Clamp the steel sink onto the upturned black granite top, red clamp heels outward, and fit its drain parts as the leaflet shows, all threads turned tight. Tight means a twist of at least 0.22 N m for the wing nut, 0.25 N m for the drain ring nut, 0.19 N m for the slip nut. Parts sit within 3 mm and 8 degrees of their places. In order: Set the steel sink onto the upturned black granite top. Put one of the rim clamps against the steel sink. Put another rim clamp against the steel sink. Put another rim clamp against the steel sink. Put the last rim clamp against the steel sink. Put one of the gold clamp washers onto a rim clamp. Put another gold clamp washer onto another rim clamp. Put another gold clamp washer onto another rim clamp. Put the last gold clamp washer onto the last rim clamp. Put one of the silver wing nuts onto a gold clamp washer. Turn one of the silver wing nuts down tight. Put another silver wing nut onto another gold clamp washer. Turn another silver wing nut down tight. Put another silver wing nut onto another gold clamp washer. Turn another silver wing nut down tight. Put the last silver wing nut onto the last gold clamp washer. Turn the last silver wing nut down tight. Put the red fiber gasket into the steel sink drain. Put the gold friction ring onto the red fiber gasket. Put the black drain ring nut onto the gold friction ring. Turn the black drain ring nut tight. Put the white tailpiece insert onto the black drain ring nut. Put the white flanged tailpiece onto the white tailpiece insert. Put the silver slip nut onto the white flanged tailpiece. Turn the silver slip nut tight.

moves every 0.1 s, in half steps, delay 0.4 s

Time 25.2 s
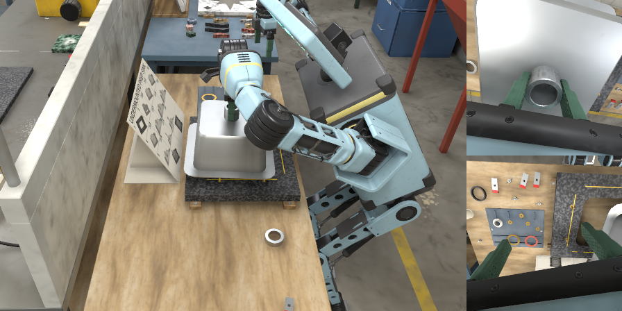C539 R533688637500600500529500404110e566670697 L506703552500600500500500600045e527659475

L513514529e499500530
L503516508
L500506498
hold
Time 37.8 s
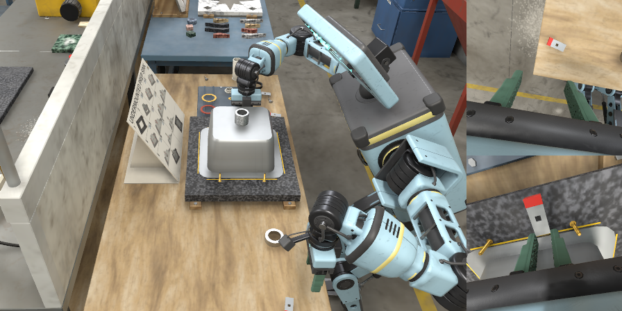C539 R519752609501600493600500503021e573692668 L554724414500600500499500600066e624694390

hold
hold
hold
R500500500500500500513
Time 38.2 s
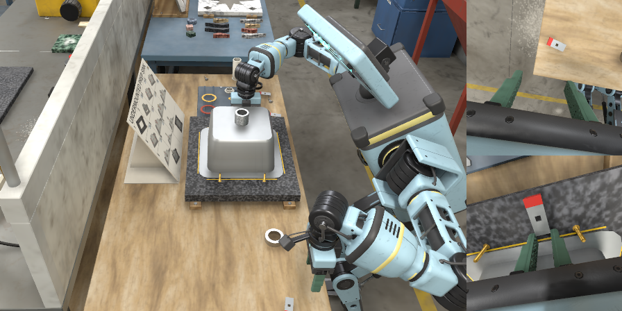C539 R519755609500600493600500503021e573693668 L554724414500600500499500600066e624694390

hold
hold
R500500500
R501500510502500500500
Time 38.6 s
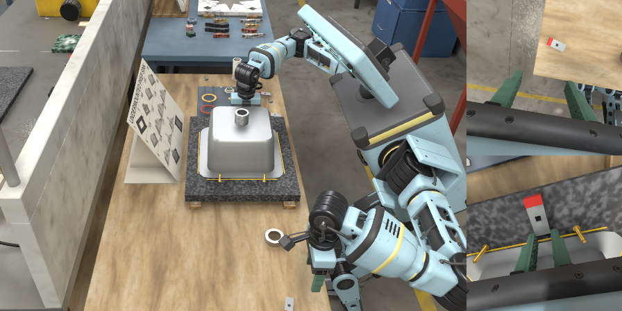C539 R519755609500600493600500503021e573693668 L554724414500600500499500600066e624694390

R500502524506500499500
R499502534508502501500
R497502536508502501500e511492507
R498502528506500499500
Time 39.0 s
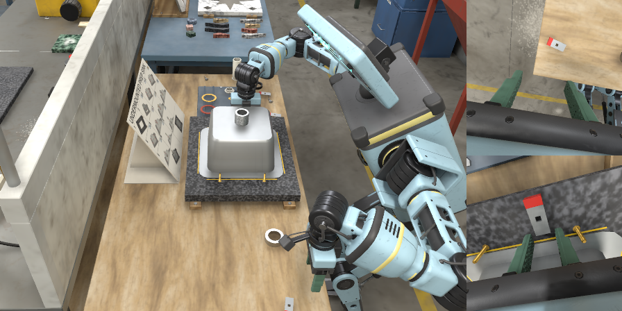C539 R519755610500600494600500503034e573693668 L554724414500600500499500600066e624694390

R499500512
hold
hold
R500500500502500500466
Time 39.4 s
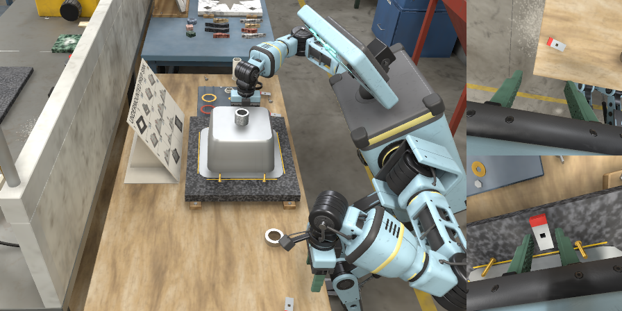C539 R518756617500600499600500502034e575693670 L554724414500600500499500600066e624695390

hold
hold
hold
hold
hold
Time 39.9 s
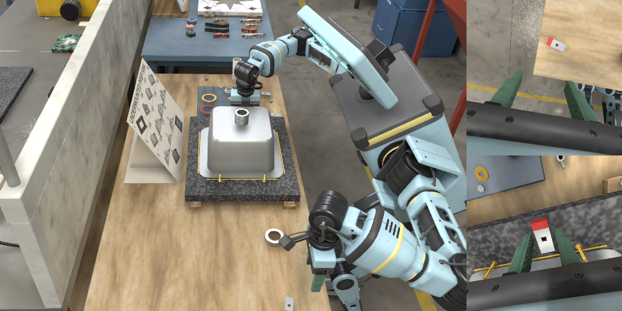C539 R518756618500600500600500503032e575692670 L554724414500600500499500600066e624695390

R500488500
R496474500
R475466492498500500500
R448464482496500500500
R422462475494500501500
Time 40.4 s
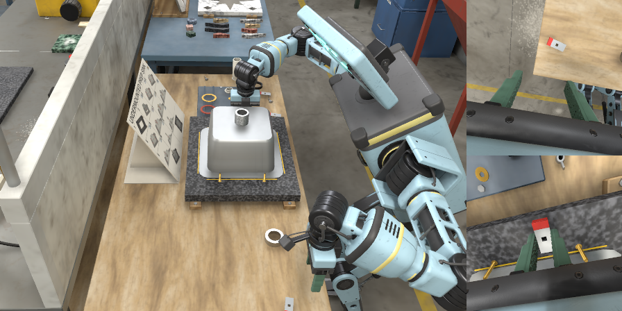C539 R518756618500600501600500503021e575692670 L554724414500600500499500600066e624695390

R405462470492500501500
R415476471492500501500
R438492479
R467508491
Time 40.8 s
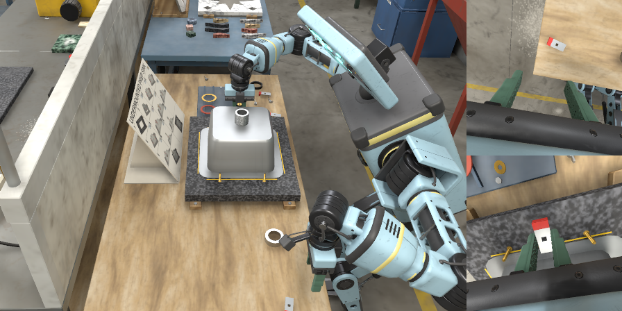C539 R510748615500600498600500503021e571690667 L554724414500600500499500600066e624695390

R490518497e496498494
R500516500e500500500
Re502502502
hold
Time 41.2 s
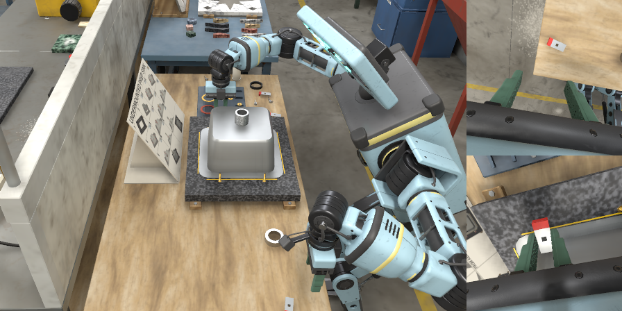C539 R494744609500600494600500503021e559689657 L554724413500600500499500600066e624695390

hold
hold
hold
R500502500
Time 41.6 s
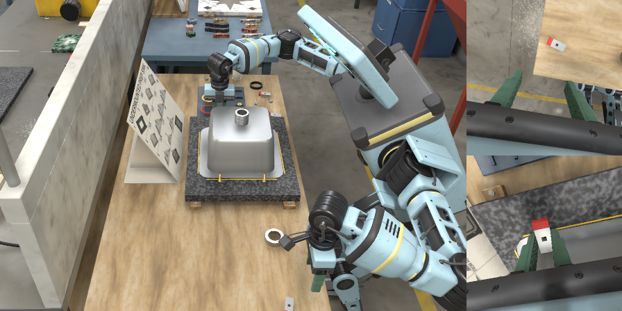C539 R494747609500600494600500503021e559690656 L554724414500600500499500600066e624694390

R500506496
R499508494
R499508494
R500508496
R500510498
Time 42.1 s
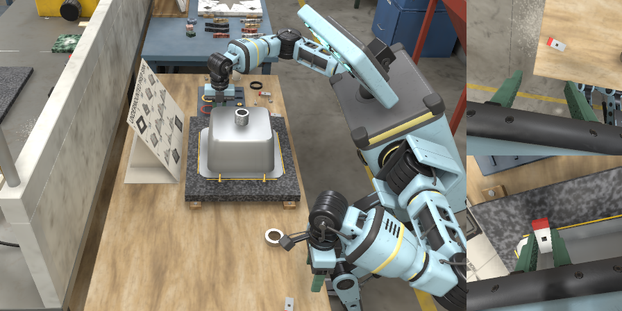C539 R494747609500600494600500503021e559690656 L554724414500600500499500600066e624694390

R500510500
R500510500
R500510500
R500512500
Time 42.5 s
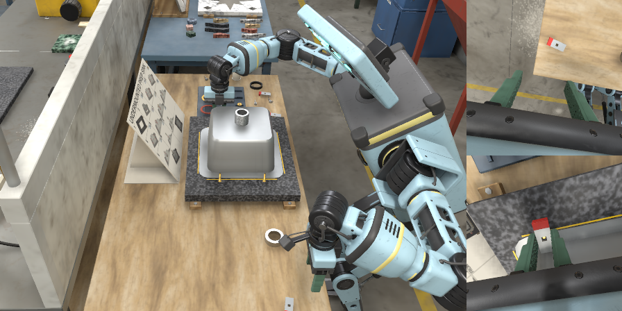C539 R494749608500600494600500503021e558690655 L554724414500600500499500600066e624694390

R500512500
R500510500
R500510500
R500510500
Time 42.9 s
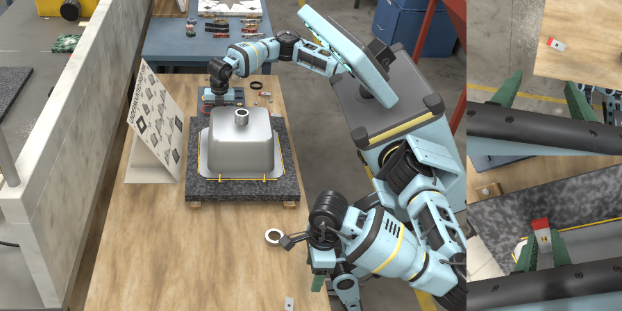C539 R494751608500600494600500503021e558691655 L554724414500600500499500600066e624694390

R500510500
R500510500
R500508500
hold
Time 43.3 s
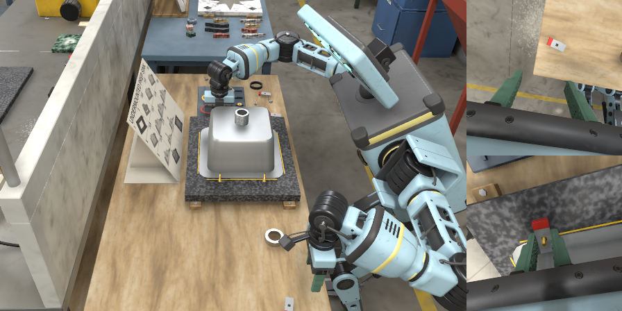C539 R494754608500600494600500503021e558692655 L554724414500600500499500600066e624694390

hold
R500502500498500500510
hold
R500500500500500500500
